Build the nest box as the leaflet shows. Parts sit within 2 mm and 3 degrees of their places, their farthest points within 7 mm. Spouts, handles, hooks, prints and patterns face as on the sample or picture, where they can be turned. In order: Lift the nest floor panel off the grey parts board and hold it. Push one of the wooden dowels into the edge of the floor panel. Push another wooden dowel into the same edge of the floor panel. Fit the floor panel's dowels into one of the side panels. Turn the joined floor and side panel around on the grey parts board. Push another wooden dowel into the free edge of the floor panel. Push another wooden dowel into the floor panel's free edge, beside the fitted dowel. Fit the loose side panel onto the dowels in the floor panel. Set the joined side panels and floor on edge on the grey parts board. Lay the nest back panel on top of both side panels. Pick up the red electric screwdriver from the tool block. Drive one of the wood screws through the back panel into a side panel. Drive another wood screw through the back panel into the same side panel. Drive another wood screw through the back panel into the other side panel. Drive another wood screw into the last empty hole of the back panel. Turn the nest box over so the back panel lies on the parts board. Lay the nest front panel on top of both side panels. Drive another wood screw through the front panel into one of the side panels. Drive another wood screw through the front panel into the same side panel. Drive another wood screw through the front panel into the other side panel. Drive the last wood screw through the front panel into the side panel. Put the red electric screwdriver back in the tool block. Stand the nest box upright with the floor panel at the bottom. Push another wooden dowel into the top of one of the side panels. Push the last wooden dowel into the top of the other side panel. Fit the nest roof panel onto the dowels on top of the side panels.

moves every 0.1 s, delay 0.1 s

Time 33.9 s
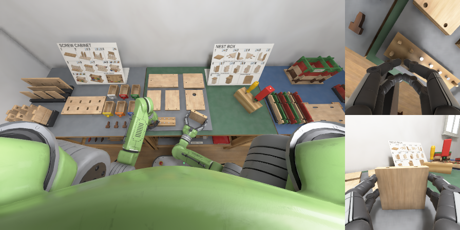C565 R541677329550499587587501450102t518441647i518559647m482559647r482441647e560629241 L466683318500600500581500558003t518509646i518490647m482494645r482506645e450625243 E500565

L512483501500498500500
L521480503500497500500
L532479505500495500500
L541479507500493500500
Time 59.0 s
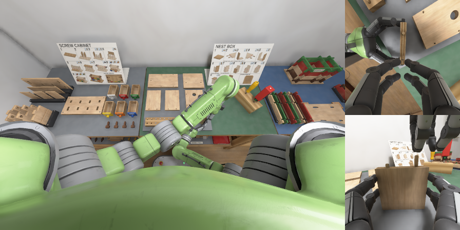C565 R541677329549500587587501451102t518441647i518559647m482559647r482441647e560629241 L553657325500600500549500587005t518511647i518490647m482489647r482511647e493613279 E500565

Lt500495500i500506500m500505500r500495500
Lt500497500i500502500m500503500r500497500
Lt500489495i500517492m500517492r500483492
Lt500485492i500523487m500522488r500478488
L499500498t500492496i500513494m500511494r500489494
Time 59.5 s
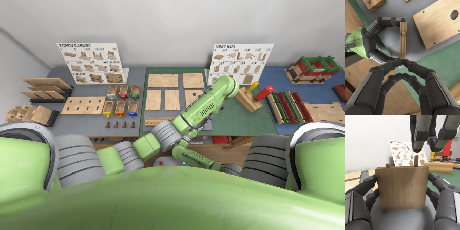C565 R541677329549500587587501451102t518441647i518559647m482559647r482441647e560629241 L553657325500600500549500587000t518506646i518495647m482494647r482506647e493613279 E500565

Lt500497499i500506498m500505498r500495498
L499501499t500498499i500505498m500504498r500496498
L499501499
L499503499
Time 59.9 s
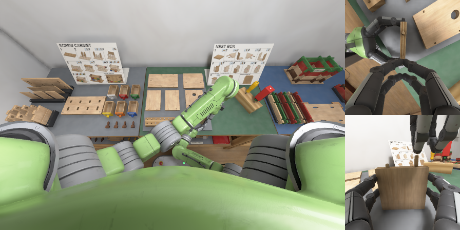C565 R541677329549500587587501451102t518441647i518559647m482559647r482441647e560629241 L553657325500600500549500587000t518507647i518494647m482494647r482506647e493613279 E500565

L499506498t500497498
L498508498i500505497
Ri499433483m499432483r499574480 L498508499
L498511499t500495498i500508496m500508496r500492496
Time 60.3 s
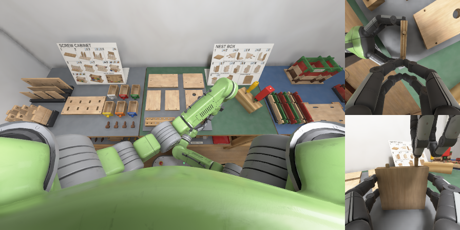C565 R541677329549500587587501451102t518441647i518559647m482559647r482441647e560629241 L553660324500600500549500587000t518506646i518495646m482494647r482506647e493614279 E500565

L498512499i500508497
L498513499
L498514499i500509497m500508496r500492496
L497516499
